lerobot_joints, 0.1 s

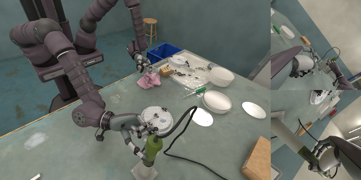R joints -23 71 -31 68 -25 -52 -71, 937 -71 191, 99 -12 13, 13 99 -9, 32, tips 14 19 144, 24 68 140, 3 65 137, -9 33 71, -22 32 63. L joints 9 31 -25 122 123 76 -76, 588 193 173, 47 -88 0, -88 -47 0, 0, tips 35 -89 106, 29 -118 140, 5 -31 67, -8 -29 61, -21 -30 57. Torso joints 433. Camera 1017 -223 596, -51 50 -70, 65 75 6
{"right_j1.pos": -22.6, "right_j2.pos": 70.7, "right_j3.pos": -31.2, "right_j4.pos": 68.4, "right_j5.pos": -25.0, "right_j6.pos": -51.6, "right_j7.pos": -71.0, "right_grip.pos": 28, "right_thumb_x.pos": 14.1, "right_thumb_y.pos": 19.2, "right_thumb_z.pos": 143.7, "right_index_x.pos": 24.0, "right_index_y.pos": 67.7, "right_index_z.pos": 139.9, "right_middle_x.pos": 3.4, "right_middle_y.pos": 64.7, "right_middle_z.pos": 137.5, "right_ring_x.pos": -9.1, "right_ring_y.pos": 32.5, "right_ring_z.pos": 70.6, "right_little_x.pos": -22.2, "right_little_y.pos": 31.7, "right_little_z.pos": 62.7, "left_j1.pos": 9.2, "left_j2.pos": 31.4, "left_j3.pos": -25.2, "left_j4.pos": 121.7, "left_j5.pos": 122.5, "left_j6.pos": 75.8, "left_j7.pos": -76.4, "left_grip.pos": 0, "left_thumb_x.pos": 34.7, "left_thumb_y.pos": -89.0, "left_thumb_z.pos": 105.9, "left_index_x.pos": 29.3, "left_index_y.pos": -117.7, "left_index_z.pos": 140.3, "left_middle_x.pos": 5.4, "left_middle_y.pos": -31.3, "left_middle_z.pos": 67.0, "left_ring_x.pos": -8.5, "left_ring_y.pos": -29.5, "left_ring_z.pos": 60.9, "left_little_x.pos": -21.2, "left_little_y.pos": -30.3, "left_little_z.pos": 56.7, "t1.pos": 433.3}

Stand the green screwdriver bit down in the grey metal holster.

{"right_j1.pos": -24.2, "right_j2.pos": 68.7, "right_j3.pos": -31.6, "right_j4.pos": 73.3, "right_j5.pos": -23.9, "right_j6.pos": -53.7, "right_j7.pos": -72.5, "right_grip.pos": 51, "right_thumb_x.pos": 15.1, "right_thumb_y.pos": -0.8, "right_thumb_z.pos": 139.7, "right_index_x.pos": 24.0, "right_index_y.pos": 84.7, "right_index_z.pos": 139.9, "right_middle_x.pos": 4.4, "right_middle_y.pos": 84.7, "right_middle_z.pos": 139.5, "right_ring_x.pos": -9.1, "right_ring_y.pos": 32.5, "right_ring_z.pos": 70.7, "right_little_x.pos": -22.2, "right_little_y.pos": 31.8, "right_little_z.pos": 63.1, "left_j1.pos": 9.2, "left_j2.pos": 31.4, "left_j3.pos": -25.2, "left_j4.pos": 121.7, "left_j5.pos": 122.5, "left_j6.pos": 75.8, "left_j7.pos": -76.5, "left_grip.pos": 0, "left_thumb_x.pos": 34.7, "left_thumb_y.pos": -88.9, "left_thumb_z.pos": 105.9, "left_index_x.pos": 29.4, "left_index_y.pos": -118.5, "left_index_z.pos": 139.8, "left_middle_x.pos": 5.3, "left_middle_y.pos": -31.3, "left_middle_z.pos": 66.8, "left_ring_x.pos": -8.4, "left_ring_y.pos": -29.5, "left_ring_z.pos": 60.9, "left_little_x.pos": -21.1, "left_little_y.pos": -30.2, "left_little_z.pos": 57.2, "t1.pos": 433.3}
